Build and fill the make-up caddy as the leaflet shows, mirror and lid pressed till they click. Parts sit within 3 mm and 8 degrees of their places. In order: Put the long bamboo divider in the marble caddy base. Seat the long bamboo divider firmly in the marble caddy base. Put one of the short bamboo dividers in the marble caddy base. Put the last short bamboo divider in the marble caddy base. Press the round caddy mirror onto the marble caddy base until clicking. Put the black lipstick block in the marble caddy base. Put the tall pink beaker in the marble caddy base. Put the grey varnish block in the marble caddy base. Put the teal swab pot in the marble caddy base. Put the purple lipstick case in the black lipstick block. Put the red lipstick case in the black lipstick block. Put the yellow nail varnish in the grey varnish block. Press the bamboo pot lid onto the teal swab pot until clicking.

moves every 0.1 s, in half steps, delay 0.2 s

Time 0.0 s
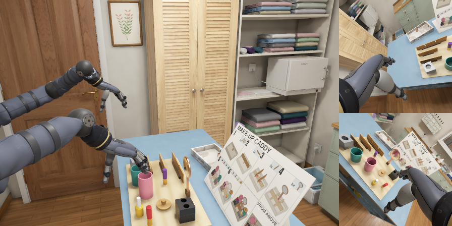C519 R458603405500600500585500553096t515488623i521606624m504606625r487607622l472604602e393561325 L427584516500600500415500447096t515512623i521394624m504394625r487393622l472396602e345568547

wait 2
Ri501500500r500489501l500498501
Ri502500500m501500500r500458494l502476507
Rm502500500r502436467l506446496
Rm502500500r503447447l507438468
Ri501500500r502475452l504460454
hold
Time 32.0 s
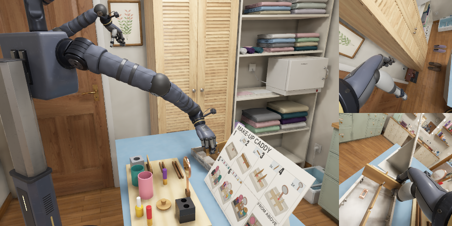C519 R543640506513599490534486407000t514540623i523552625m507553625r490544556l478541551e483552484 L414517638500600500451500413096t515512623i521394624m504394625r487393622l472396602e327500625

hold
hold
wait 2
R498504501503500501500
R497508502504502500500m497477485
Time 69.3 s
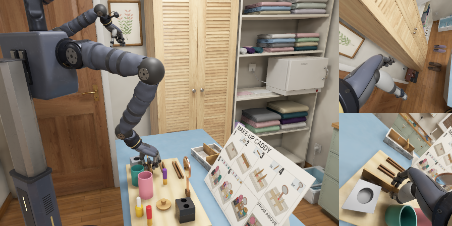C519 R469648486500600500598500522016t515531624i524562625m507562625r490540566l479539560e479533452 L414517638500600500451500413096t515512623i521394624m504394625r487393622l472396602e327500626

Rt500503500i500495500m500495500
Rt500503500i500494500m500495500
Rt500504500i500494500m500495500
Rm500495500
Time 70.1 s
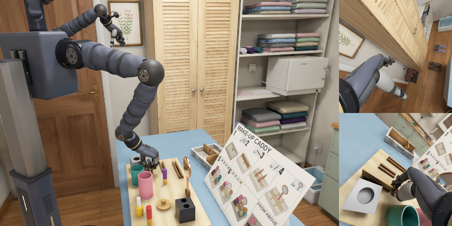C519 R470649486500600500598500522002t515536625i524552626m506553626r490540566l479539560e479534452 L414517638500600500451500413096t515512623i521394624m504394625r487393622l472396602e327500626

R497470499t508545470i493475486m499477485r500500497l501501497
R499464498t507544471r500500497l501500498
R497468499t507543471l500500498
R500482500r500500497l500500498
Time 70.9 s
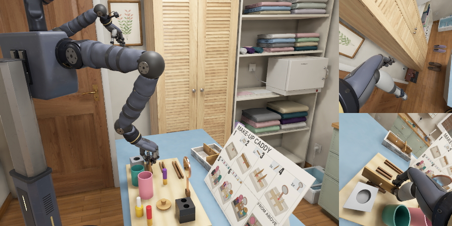C519 R469641486500600500598500522000t516540623i524553625m507552625r491540559l479540554e479528451 L414517638500600500451500413096t515512623i521394624m504394625r487393622l472396602e327500626

R498498501t506542472r499501498l500501498
R500496500
R507484503500504500500
R515474509499512498500
R534474516501530497500r500502499
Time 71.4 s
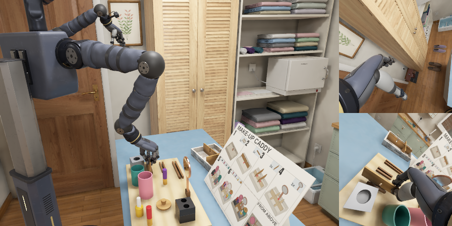C519 R470641486500600500598500521000t516540623i524553625m507552625r490542556l478541551e479526451 L414517638500600500451500413096t515512623i521394624m504394625r487393622l472396602e327500626

R549482526502546496500
R558486532501552494500
R561488533501554494500
R562488532501554494500
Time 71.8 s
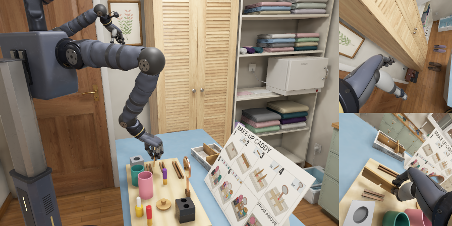C519 R478636491502600501600498496000t516540623i524553625m507552625r490543555l478541551e480526452 L414517638500600500451500413096t515512623i521394624m504394625r487393622l472396602e327500626

R565488532501554494500
R566488534501554494500
R570488536501552494500e511528533
R584486544501550494500e512530538
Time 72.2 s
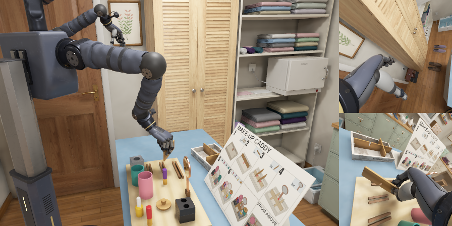C519 R490634497506600500592495461000t516540623i524553625m507552625r490543555l478541551e481529455 L414517638500600500451500413096t515512623i521394624m504394625r487393622l472396602e327500626

R600484553501546494500
R602488554501544497500
R606486556502542496500
R598488552501540494500
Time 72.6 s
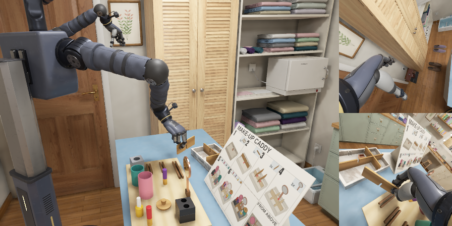C519 R509631506510600499570492429000t516540623i524553625m507552625r490543555l478541551e483536462 L414517638500600500451500413096t515512623i521394624m504394625r487393622l472396602e327500626

R587492545501536494500
R563506533500526496500
R542522521500516496500
R521532508
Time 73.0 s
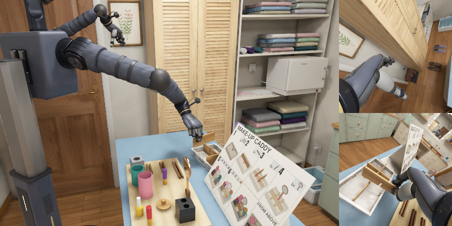C519 R532629519511599497543492410000t516540623i524553625m507552625r490543555l478541551e484549480 L414517638500600500451500413096t515512623i521394624m504394625r487393622l472396602e327500626

R508530502
R502520499
hold
hold
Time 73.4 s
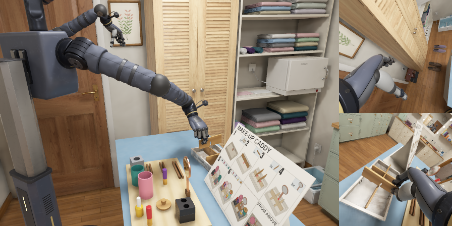C519 R536635521512599496539491408000t516540623i524553625m507552625r490543555l478541551e483553486 L414517638500600500451500413096t515512623i521394624m504394625r487393622l472396602e327500626

hold
hold
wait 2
R500504500500502500500
R500510500
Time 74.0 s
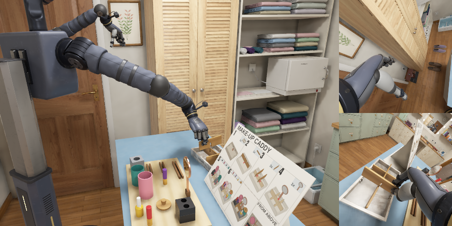C519 R536635521512599496539491408000t516540623i524553625m507552625r490543555l478541551e483553486 L414517638500600500451500413096t515512623i521394624m504394625r487393622l472396602e327500626

R500518500e501506513
R500524500t505542473i493474485m497476483
R500522500
R499520498498500501500
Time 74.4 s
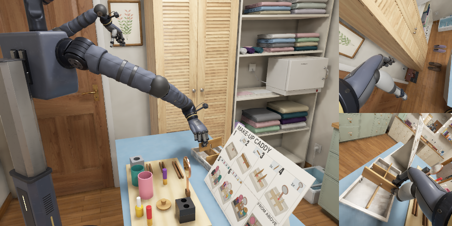C519 R536639521512599496538491408000t516540623i524553625m507552625r490543555l478541551e482554488 L414517638500600500451500413096t515512623i521394624m504394625r487393622l472396602e327500626

R499516498
R497512499
R497508499
R497504499
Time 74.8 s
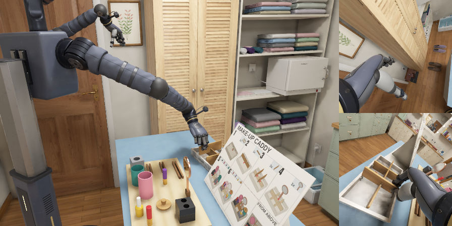C519 R536643521512599495539491408000t515540623i524553625m506552625r490543555l478541551e481557490 L414517638500600500451500413096t515512623i521394624m504394625r487393622l472396602e327500626

R500506500498500504500
R503510501496500509500
R504514502496500509500
R501516502497500507500
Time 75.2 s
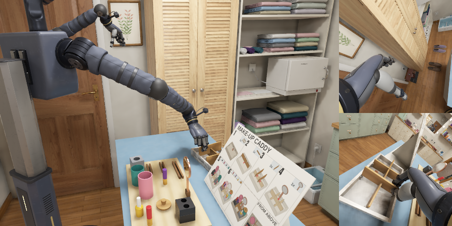C519 R536644521510599494539490408000t515540623i524553625m506552625r490543555l478541551e481557491 L414517638500600500451500413096t515512623i521394624m504394625r487393622l472396602e327500626

R501518502
R503516501499500503500
R502510499
hold
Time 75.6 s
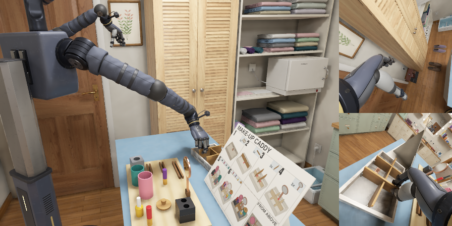C519 R536648521505600492539491408000t515540623i524553625m506552625r490543555l478541551e479560497 L414517638500600500451500413096t515512623i521394624m504394625r487393622l472396602e327500626

hold
hold
Rt502523490i497486494m499487493
R500500500t501500500i500499500m500499500
R500500500500502500500t500499500i500502500m500501500
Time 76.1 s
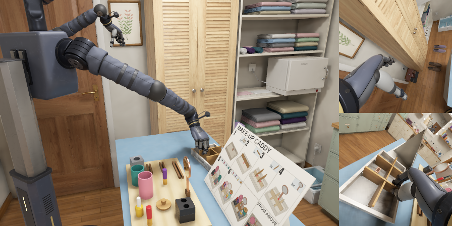C519 R536648521505600492539491408000t515539623i524553625m507552625r490543555l478541551e479560497 L414517638500600500451500413096t515512623i521394624m504394625r487393622l472396602e327500626

Rt499498500i499503500m498503500
Rt499498499i500504499m500504499
Rt499493500i500509500m500509500r500499502l500499501
Rt500493500i499508500m499509500r500498506l501497503
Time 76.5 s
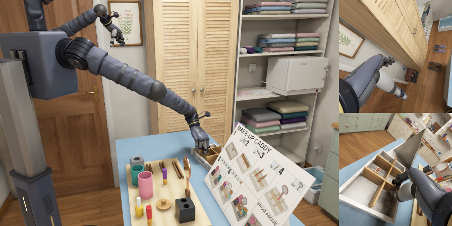C519 R536648521505600492538491408004t516536624i524555626m507555625r490543555l478541551e479561497 L414517638500600500451500413096t515512623i521394624m504394625r487393622l472396602e327500626

Rt500495501m499506500r500499504l500498505
Rt500499501r500497504
Rr500499505l500500502
Rr500499505l500501503
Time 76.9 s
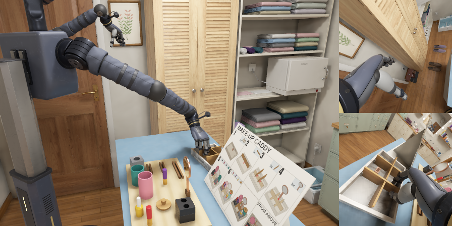C519 R536648521505600492538491408019t515530624i523564625m506564625r490541560l478539555e479561497 L414517638500600500451500413096t515512623i521394624m504394625r487393622l472396602e327500626

hold
R500496500r500500502l500501503
R500478500
R498456497500498500500t500496500i500503500m500503500l501500501
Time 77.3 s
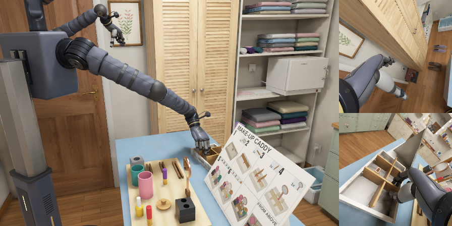C519 R536649521505600492538491408018t515530624i523564625m506564625r490540565l478540558e479561497 L414517638500600500451500413096t515512623i521394624m504394625r487393622l472396602e327500626

R490438476501486502500l501499500
R479428452501474502500t500497500l501499500
R467428424501462502500
R456436407500454504500l500500501
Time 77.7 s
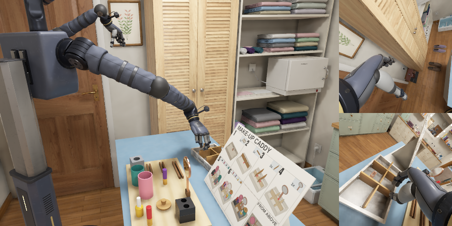C519 R535638518505600492545491411024t515527624i523566625m506566625r490540566l479540559e482555489 L414517638500600500451500413096t515512623i521394624m504394625r487393622l472396602e327500626

R452442398500450504500
R453446395501450506500
R458452399501448506500
R465456406501446506500e462372439
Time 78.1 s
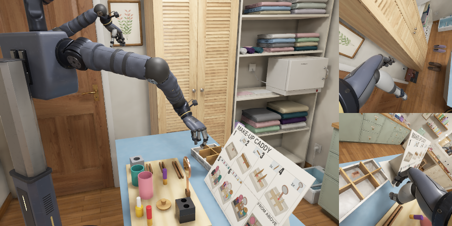C519 R527625498506600495572492431025t515527624i523567625m506566625r490540566l479539560e483534461 L414517637500600500451500413096t515512623i521394624m504394625r487393622l472396602e327500626

R468460407500444504500e455380450
R467460403502442503500e447386460
R464458397503442505500e441396466
R463458396501442506500e430418456
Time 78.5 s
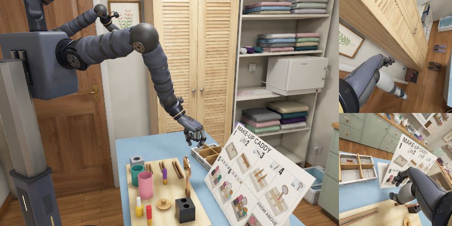C519 R519614474504600498596495472025t515527624i523567625m506566625r490540566l479539560e472499444 L414517638500600500451500413096t515512623i521394624m504394625r487393622l472396602e327500626

R466460401500446504500
R469468409500450504500
R475490433500464504500
R484512460502480503500
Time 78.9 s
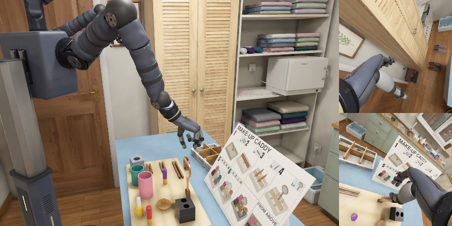C519 R511606453501600499599499512025t515527624i523567625m506566625r490540566l479539560e455487432 L414517638500600500451500413096t515512623i521394624m504394625r487393622l472396602e327500626

R496516486501490502500
hold
hold
hold
